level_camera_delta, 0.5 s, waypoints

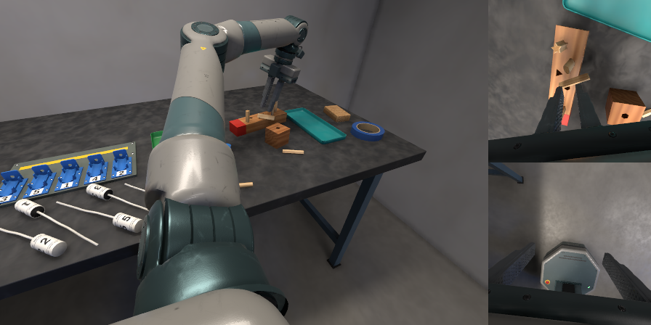R 417 284 127, 0 100 0, 31 0 -95, 128. L 86 332 803, -25 97 6, 75 23 -62, 23. Camera 1271, 0 60 80, 100 0 0

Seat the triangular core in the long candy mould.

R499500500 L504494488504536534500
